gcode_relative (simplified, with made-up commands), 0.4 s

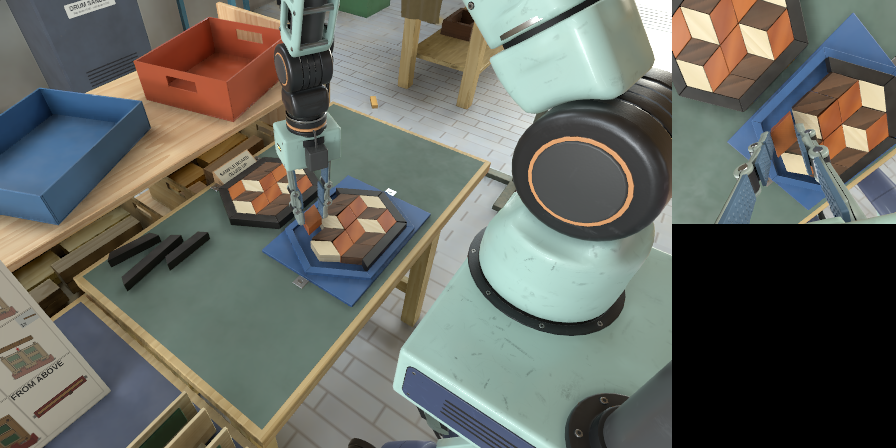R 425 -94 782, 0 0 -100, -49 -87 0, 33. Base. Camera 28 350 1343, 43 -56 -71, -79 -61 0

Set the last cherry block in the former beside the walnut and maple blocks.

G91 G1 X0.4 Y-0.6 Z-5.7 A0.0 B0.0 C0.0 S29.2
